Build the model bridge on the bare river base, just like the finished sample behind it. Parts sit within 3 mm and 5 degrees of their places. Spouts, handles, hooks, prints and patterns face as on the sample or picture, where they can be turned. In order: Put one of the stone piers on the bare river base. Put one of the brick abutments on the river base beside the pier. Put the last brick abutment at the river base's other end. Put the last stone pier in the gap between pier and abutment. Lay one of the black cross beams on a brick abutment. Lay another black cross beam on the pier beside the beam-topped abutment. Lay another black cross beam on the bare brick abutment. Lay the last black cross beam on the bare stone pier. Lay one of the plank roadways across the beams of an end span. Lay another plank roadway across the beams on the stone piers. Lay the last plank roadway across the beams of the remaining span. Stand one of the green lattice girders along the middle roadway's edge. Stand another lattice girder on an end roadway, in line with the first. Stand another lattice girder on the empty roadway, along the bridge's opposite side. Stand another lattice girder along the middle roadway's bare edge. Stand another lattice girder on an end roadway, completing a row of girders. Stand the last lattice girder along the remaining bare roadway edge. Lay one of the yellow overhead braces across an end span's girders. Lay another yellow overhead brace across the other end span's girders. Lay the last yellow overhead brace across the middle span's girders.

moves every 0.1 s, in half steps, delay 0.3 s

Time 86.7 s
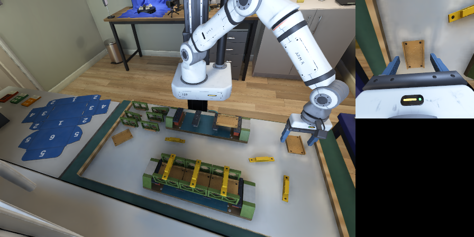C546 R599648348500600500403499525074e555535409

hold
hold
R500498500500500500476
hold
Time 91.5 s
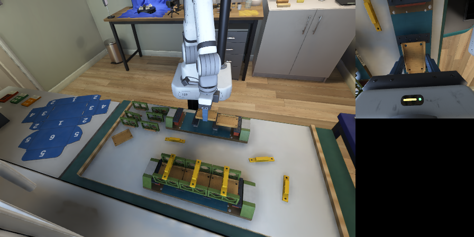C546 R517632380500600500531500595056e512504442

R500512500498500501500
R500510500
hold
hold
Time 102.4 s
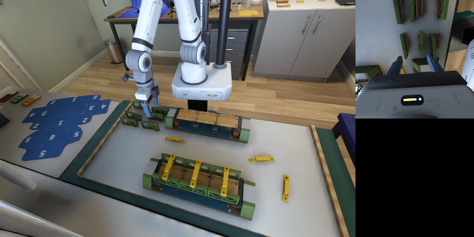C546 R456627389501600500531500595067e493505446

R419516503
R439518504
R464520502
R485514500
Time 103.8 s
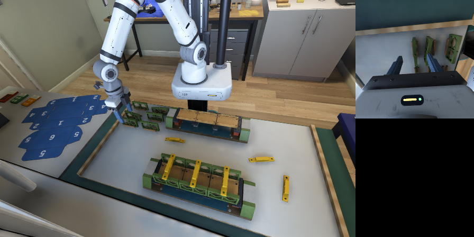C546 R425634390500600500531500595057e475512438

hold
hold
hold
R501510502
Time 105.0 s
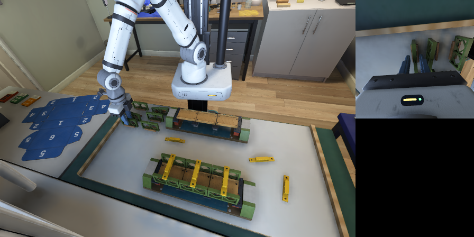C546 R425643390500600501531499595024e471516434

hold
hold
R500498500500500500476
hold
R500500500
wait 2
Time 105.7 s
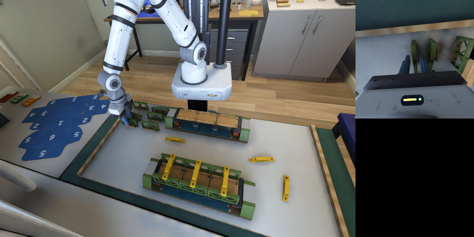C546 R425644390500600501531499595024e471516434

hold
R500498500
hold
R500486500
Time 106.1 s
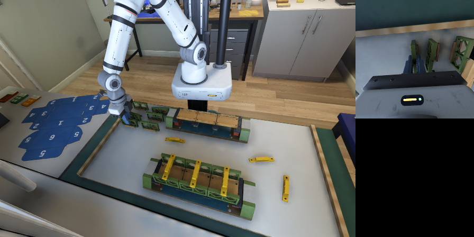C546 R425644390500600501531499595009e471516434

R501470502
R506448500
R516430498
R537424491
R564434487
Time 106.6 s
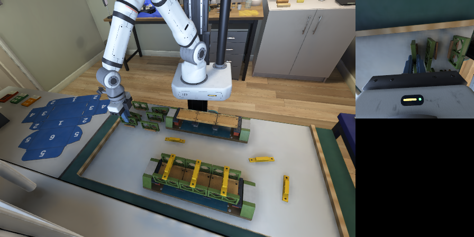C546 R426637390500600501531499595009e474514436

R586454482
R597474479
R604488479
R604492479
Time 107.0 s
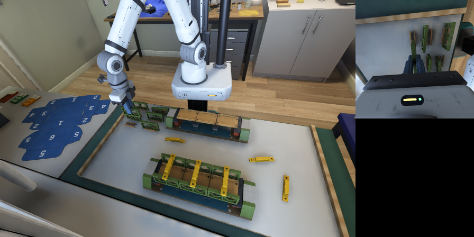C546 R439624388500600501531499595009e486507443

R604492479
R603492477
R605492476
R605492476
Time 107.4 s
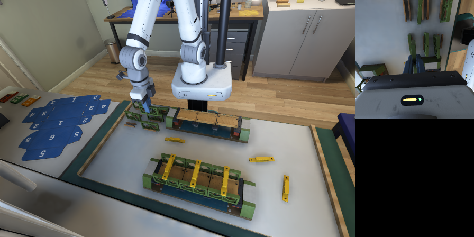C546 R461621383500600501531499595009e496504446

R606492478
R604494479
R603498477
R605502476
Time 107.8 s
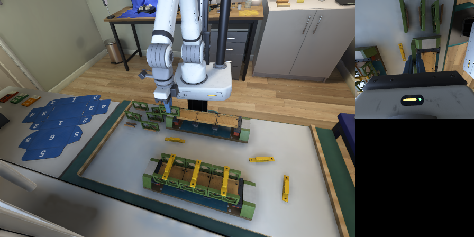C546 R481620379499600501531499595009e502503448

R599510477
R585520480
R559526486
R529528492
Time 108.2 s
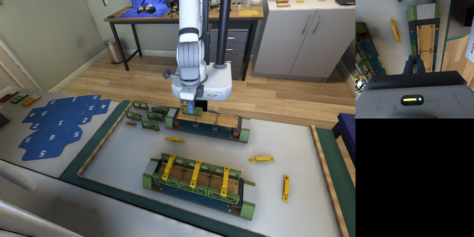C546 R506620374499600501531499595009e509503446

R510520498
R502510499
hold
hold
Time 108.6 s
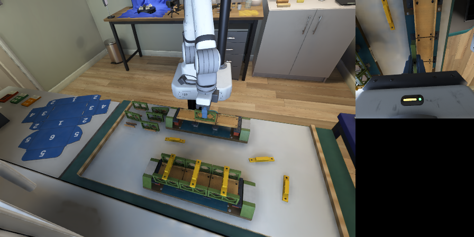C546 R514625372500600501531499595009e511504442

hold
hold
R499512498
R499524498
R499526498
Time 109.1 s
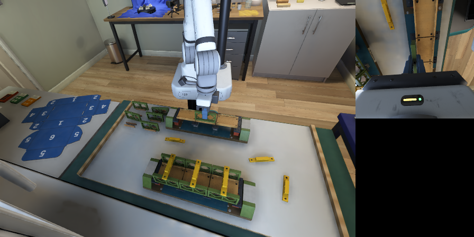C546 R514625372500600501531499595009e511505441

R498518501498502501500
hold
R500502500500500500500
hold
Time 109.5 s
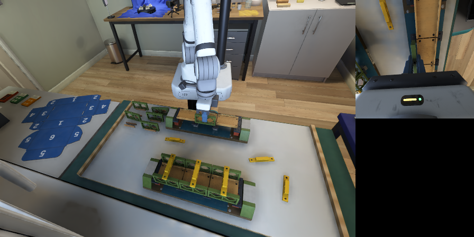C546 R514630372500600500531500595009e511506438

hold
R500504500
R500506500
R500506500
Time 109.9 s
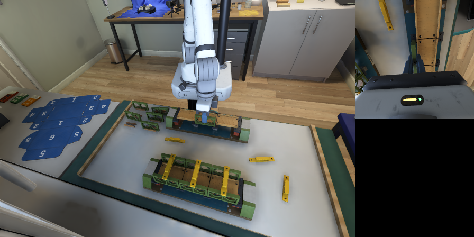C546 R514631372500600500531500595009e511506437

hold
hold
R500502500500500500516
hold
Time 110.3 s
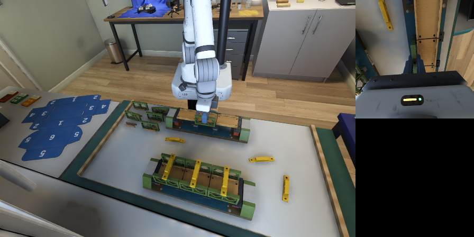C546 R514631372500600500531500595009e511506437

hold
hold
R501500502
hold
R500490500
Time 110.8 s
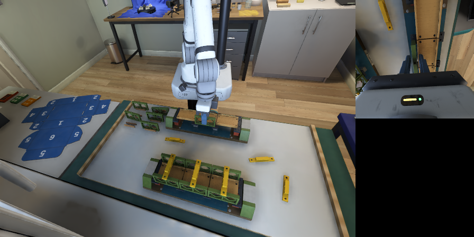C546 R514631372500600501531500595025e511506437

R500474500
R494456500
R484442502
R459448506
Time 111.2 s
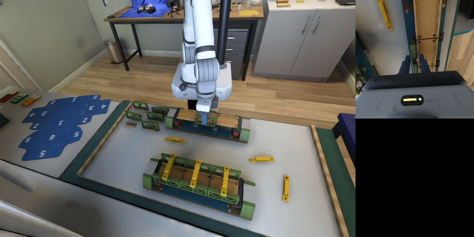C546 R514631372500600500531500595025e511506437

R429470512
R411494515
R405506516
R405512516
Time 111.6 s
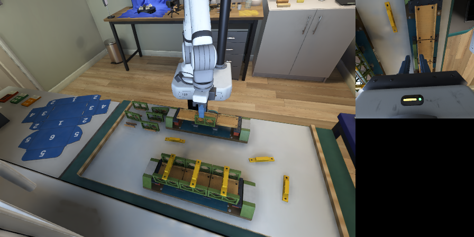C546 R510620372500600500531500595025e510504445

R405516516
R407520515
R407522515
R407524515
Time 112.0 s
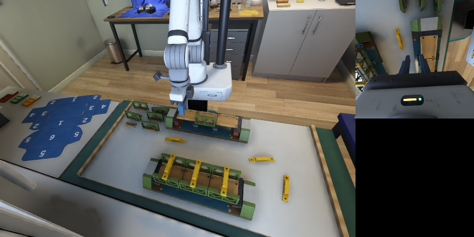C546 R490620376501600500531499595025e505503447

R407524515
R413528514
R425532512
R447530509
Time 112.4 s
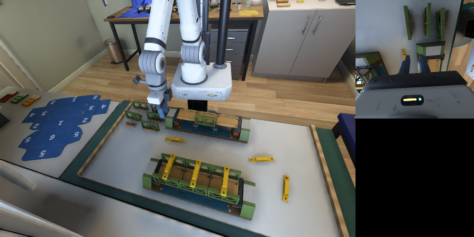C546 R467626379501600500531499595025e495506442

R471526503
R488516503
R496506500
hold
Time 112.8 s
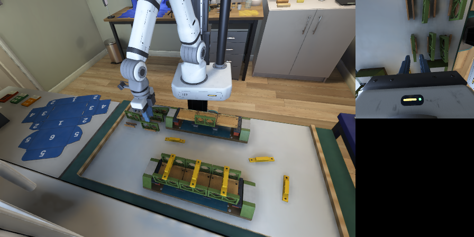C546 R453632381501600500531499595025e488509437

hold
hold
hold
R503520501
R503540501
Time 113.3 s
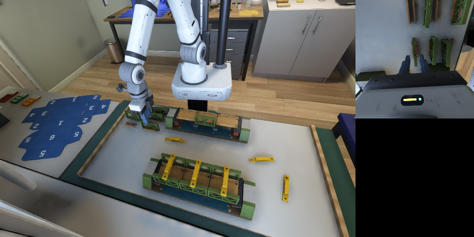C546 R452633381500600500531500595025e488509437

R500544500
R500536500
R501524502
R500514500
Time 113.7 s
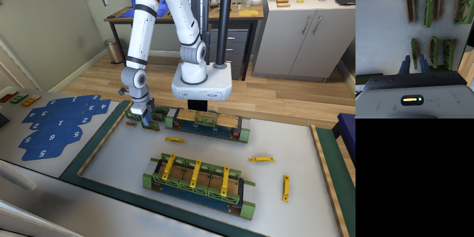C546 R452640381500600501531499595025e485511433

R500506500
hold
hold
R500500500500498500475
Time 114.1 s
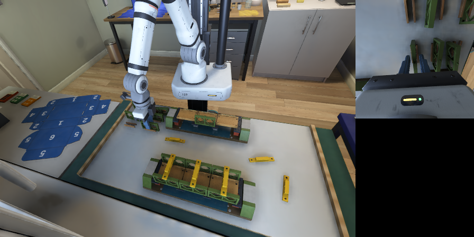C546 R452644382500600501531499595025e484512431

hold
hold
R500498500
hold
hold
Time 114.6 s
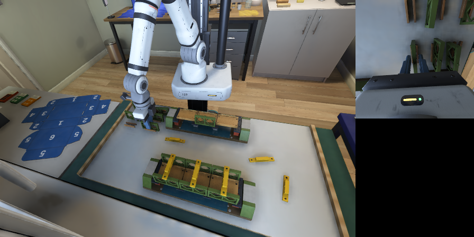C546 R452644382500600501530499595016e484513431

hold
R500498500
R500494500
R500482500
R503466501
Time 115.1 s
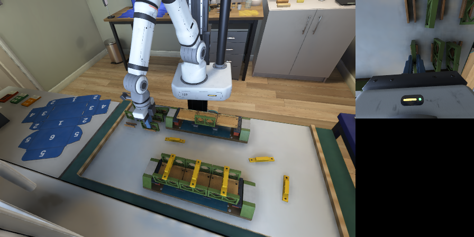C546 R452644382500600501530499595009e484512431

R513448501
R528438499
R549440497
R568450496
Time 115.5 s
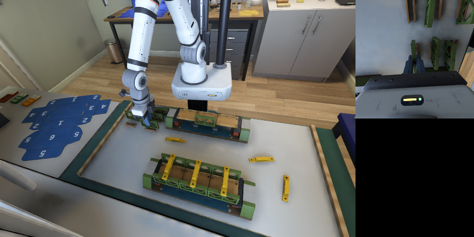C546 R453637382500600500531500595009e487510435

R580464495
R586474494
R589482496499502498500
R588488494
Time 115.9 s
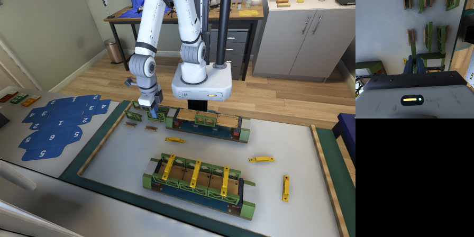C546 R464626381500600500530500595009e495506442

R580496495
R568504496
R542512498
R519516499
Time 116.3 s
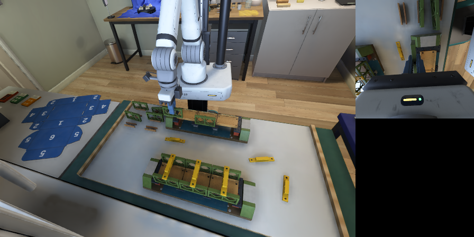C546 R484623380500600500531500595009e503503447

R504512498
hold
hold
hold
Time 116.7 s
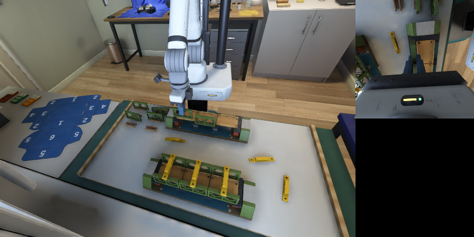C546 R491626379500600500531500595009e505503446

hold
R507508497
R515516494503498501500
R511516495
R504512498
R500510500
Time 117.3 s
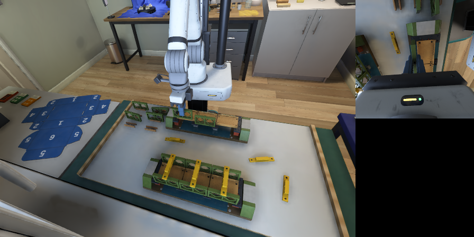C546 R492627379500600500531500595009e505504444

R500512500
hold
hold
R500500500
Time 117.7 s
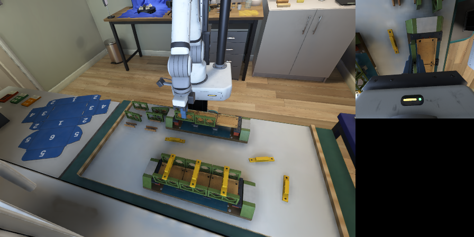C546 R493630378500600501530499595009e505505442

hold
hold
R500504500
R500508500
hold
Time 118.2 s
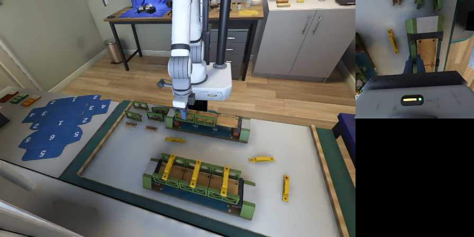C546 R493630378500600501530499595009e505505442

hold
hold
hold
R500502500500500500516
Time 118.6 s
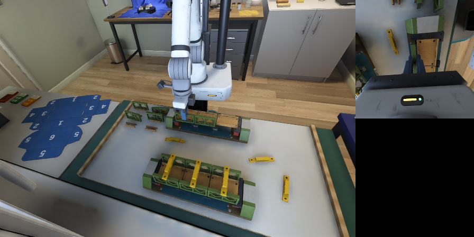C546 R493631378500600501530499595009e505505441

hold
hold
hold
R501496502
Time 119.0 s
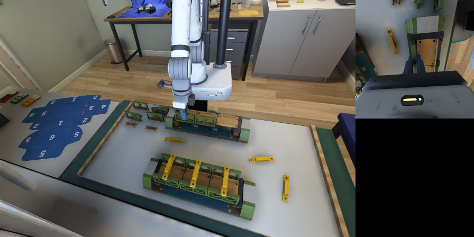C546 R493631379500600501530499595011e505505441

R501484502
R498466501
R487446505
R471438514
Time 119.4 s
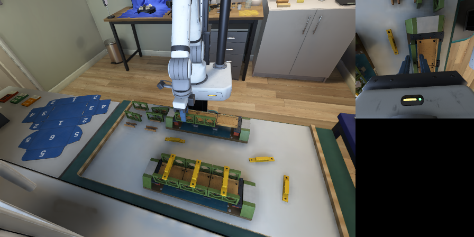C546 R493631379500600501530499595025e505505442

R448456526
R426482535
R417508539500500500500
R417524541
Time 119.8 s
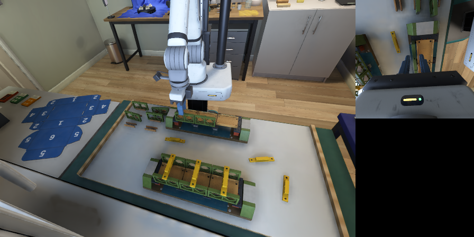C546 R489620381500600501530499595025e505502452

R419534540
R421540539
R431542533
R445542525
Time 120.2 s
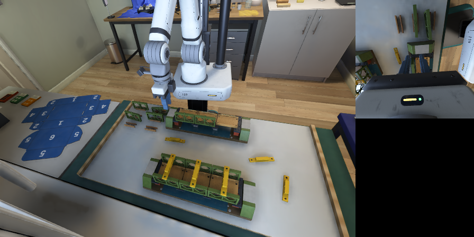C546 R474621388501600501530499595025e502502453

R468536516
R484526509
R494512502
hold
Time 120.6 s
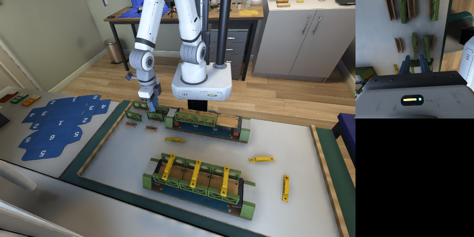C546 R459630395501600501530499595025e495504448

hold
hold
hold
R500520500498502501500
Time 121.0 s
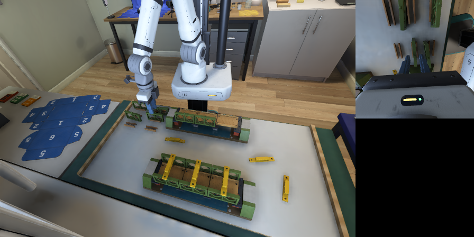C546 R457633396500600501530499595025e492505446

R502540499
R500544500
R500536500
R501526502
R500514500
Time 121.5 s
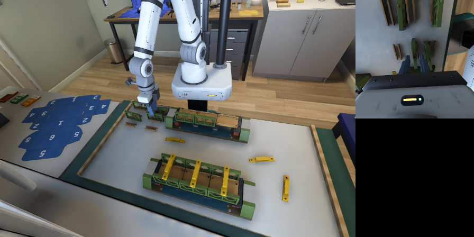C546 R457639396500600500531500595025e489507442

R500506500
hold
hold
hold
